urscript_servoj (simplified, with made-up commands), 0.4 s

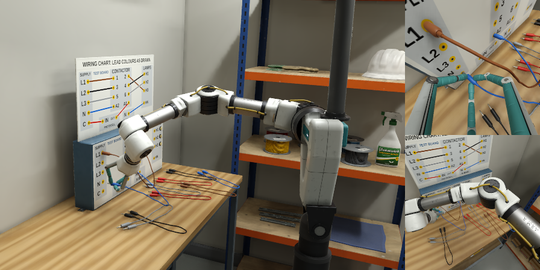R joints 99 18 -111 71 -121 86 62, 741 -177 953, 46 -52 -72, -86 -8 -50, 15, tips 0 -20 199, 10 2 196, -10 2 196. Torso joints 365. Base. Camera 269 1229 1525, 10 -97 -24, -99 -11 5
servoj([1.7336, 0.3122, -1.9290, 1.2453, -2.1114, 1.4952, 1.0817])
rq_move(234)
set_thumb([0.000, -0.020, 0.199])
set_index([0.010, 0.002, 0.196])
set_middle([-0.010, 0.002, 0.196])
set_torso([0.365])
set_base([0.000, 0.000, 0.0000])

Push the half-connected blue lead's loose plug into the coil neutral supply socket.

servoj([1.7278, 0.2990, -1.9307, 1.2032, -2.1164, 1.4875, 1.0564])
rq_move(255)
set_index([-0.007, 0.001, 0.190])
set_middle([0.007, 0.000, 0.190])
set_base([0.000, 0.000, 0.0001])
